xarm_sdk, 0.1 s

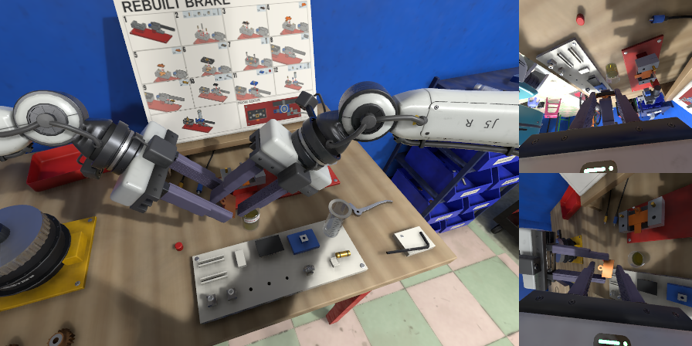R 400 51 126, -2 70 -71, 2 -71 -70, 50. L 400 63 126, 2 -71 -71, 100 3 0, 45. Base. Head 0 48. Camera 149 0 480, 67 0 -74, 0 -100 0
right.set_servo_cartesian([399.9, 51.3, 125.7, -135.6, -0.2, 1.6])
right.set_gripper_position(333)
left.set_servo_cartesian([399.7, 62.9, 125.7, 179.9, 45.1, 91.6])
left.set_gripper_position(297)
base.move(0.0, 0.0, 0.0)
head.move(0.0, 47.9)

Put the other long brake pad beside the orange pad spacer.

right.set_servo_cartesian([400.1, 51.0, 125.7, -135.4, -0.2, 1.6])
right.set_gripper_position(68)
left.set_gripper_position(234)
head.move(-0.1, 47.9)
